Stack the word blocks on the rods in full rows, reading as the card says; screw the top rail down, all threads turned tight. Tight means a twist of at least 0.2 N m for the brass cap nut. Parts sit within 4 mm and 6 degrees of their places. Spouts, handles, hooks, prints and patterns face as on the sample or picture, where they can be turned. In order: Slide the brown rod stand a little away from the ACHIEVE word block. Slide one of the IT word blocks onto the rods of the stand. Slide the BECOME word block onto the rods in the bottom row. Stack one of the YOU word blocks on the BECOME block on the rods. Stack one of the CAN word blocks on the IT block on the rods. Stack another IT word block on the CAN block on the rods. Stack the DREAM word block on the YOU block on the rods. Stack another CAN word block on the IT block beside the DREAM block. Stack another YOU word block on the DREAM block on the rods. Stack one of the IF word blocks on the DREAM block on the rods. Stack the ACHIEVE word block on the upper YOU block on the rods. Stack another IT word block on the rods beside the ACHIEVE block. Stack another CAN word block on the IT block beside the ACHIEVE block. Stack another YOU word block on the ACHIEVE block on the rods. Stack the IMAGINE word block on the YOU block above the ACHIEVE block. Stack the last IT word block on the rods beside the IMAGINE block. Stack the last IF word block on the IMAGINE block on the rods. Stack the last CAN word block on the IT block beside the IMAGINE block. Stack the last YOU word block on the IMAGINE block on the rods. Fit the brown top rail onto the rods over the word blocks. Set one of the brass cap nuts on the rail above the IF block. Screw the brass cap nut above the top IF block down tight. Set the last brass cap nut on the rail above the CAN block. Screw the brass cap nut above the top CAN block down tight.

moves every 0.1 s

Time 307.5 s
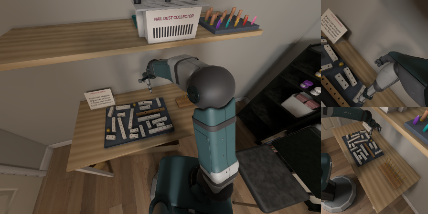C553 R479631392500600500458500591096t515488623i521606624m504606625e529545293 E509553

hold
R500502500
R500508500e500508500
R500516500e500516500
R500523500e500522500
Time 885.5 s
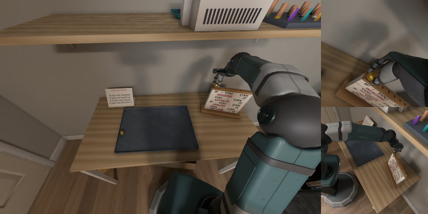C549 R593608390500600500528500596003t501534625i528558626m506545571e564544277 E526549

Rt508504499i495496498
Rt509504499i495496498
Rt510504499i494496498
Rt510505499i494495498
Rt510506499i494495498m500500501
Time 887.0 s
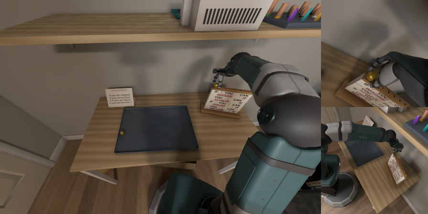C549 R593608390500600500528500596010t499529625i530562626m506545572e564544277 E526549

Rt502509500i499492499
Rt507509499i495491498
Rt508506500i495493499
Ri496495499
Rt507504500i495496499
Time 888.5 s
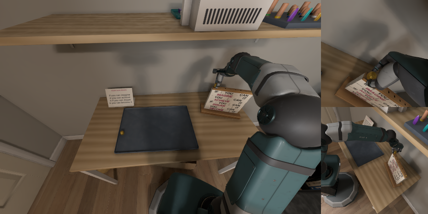C549 R593608391500600500528500596016t514525625i515567626m506545572e564544277 E526549

Rt492499500i508501500
Rt487504500i513496500
Rt486507500i513493500
Rt491508500i508492500
Rt499508499i501492499
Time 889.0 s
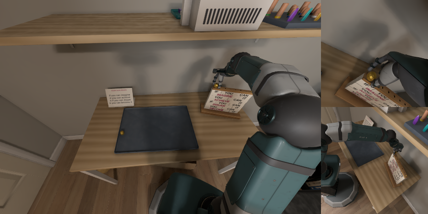C549 R593608390500600500528500596007t498531625i531561626m506545572e564544277 E526549

Rt505509499i496491498
Rt507509499i494491498
Rt507505500i496495499
Rt507504500i496495499
Rt508504500i495496498
Rt509503499i494496498
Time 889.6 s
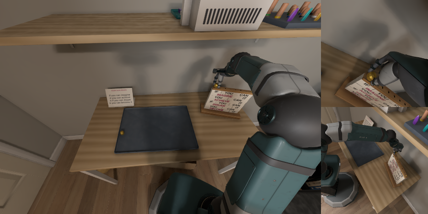C549 R593608391500600500528500596003t502534625i527559626m506545572e564544277 E526549

Rt510504499i494496498
Rt511505499i494495498
Rt511506499i494494498
Rt510507498i495493498
Rt508508498
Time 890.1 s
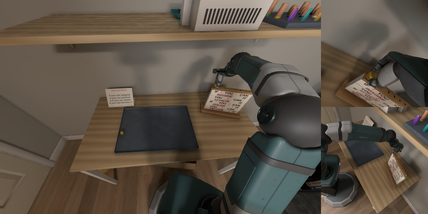C549 R593608391500600500528500596011t510529625i518563626m506545572e564544277 E526549

Rt503499499i498501499
Rt502496500i499504500
Rt500496500i501504500
Rt495498500i505502500
Rt488502500i511499500
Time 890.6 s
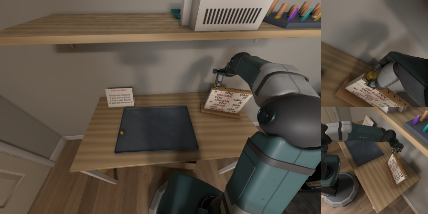C549 R593608390500600500528500596017t513525625i517567626m506545572e564544277 E526549

Rt486506500i514495500
Rt489508500i511493500
Rt496508499i504492499
Rt503509499i498491498
Rt507509499i495491498
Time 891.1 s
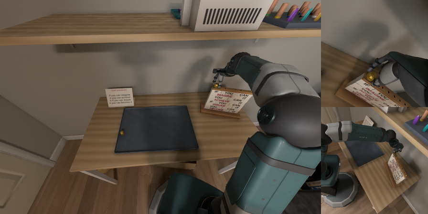C549 R593608390500600500528500596003t500534625i530558626m506545572e564544277 E526549

Rt507505500i495494499
R500500500t507504500
Rt507504500i495495498
Rt509504500i495496498
Rt510504499i494496498
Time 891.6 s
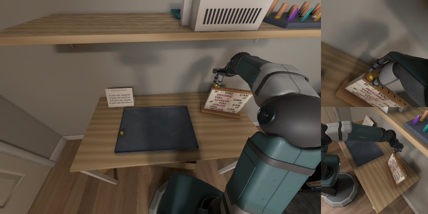C549 R593608391500600500528500596004t502533625i526559626m506545572e564544277 E526549

Rt511504499i494496498
Rt511505498i494495497
Rt511506498i495494498
Ri496493498
Rt504500500i496501500
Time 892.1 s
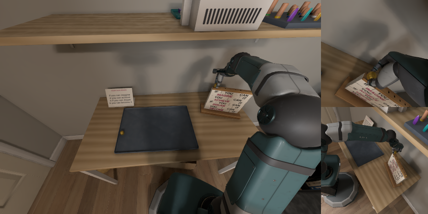C549 R593609391500600500528500596011t513528625i517564626m506545572e564544277 E526549

Rt502497500i498503500
Rt501496500i499504500
Rt498497500i504503500
Rt491500500i509500500
Rt486504500i513496500
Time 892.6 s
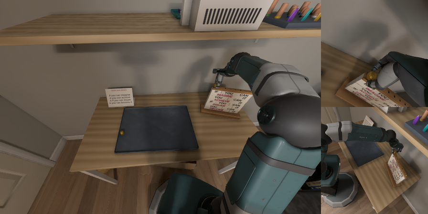C549 R593608390500600500528500596017t511524625i519568626m506545572e564544277 E526549

Rt486507500i513493500
Rt493508500i507493500
Rt501509500i500492499
Rt506510499i495491498
Rt507509499i495491498
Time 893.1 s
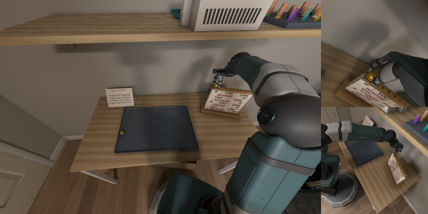C549 R593608390500600500528500596003t500533625i530558626m506545572e564544277 E526549

Rt507505500i496495499
Rt508504499i496495498
Rt508503499i495496498
Rt509503499i494496498
Rt510504499i494496498
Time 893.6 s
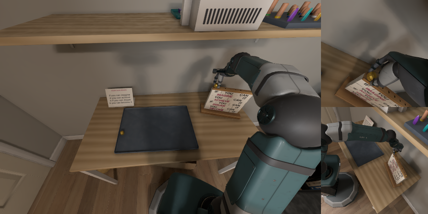C549 R593609391500600500528500596006t504531625i525560626m506545572e564544277 E526549

Rt511505499i494495498
Rt511506499i494494498
Rt510507498i495493498
Ri497493498
Rt503498499i498502499
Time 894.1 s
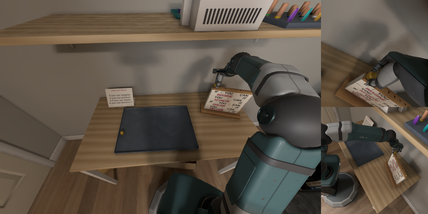C549 R593609391500600500528500596012t514528625i516564626m506545572e564544277 E526549

Rt501496500i499505500
Rt499496500i502504500
Rt494499500i507502500
Rt488503500i512497500
Rt485507500i513494500
